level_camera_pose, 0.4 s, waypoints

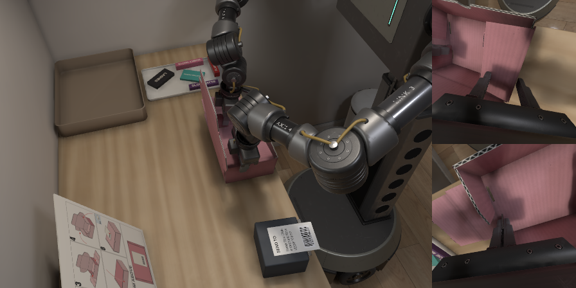R 3 933 904, -14 99 -1, 10 0 -100, 2. L 44 892 710, -11 96 24, 22 26 -94, 55. Camera 1770, -2 76 65, 100 3 0
R501733476486599499510500400002 L511723427489596524522526406055

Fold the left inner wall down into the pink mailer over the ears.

R501734476488599498510499400000 L511729428484599497522500403047
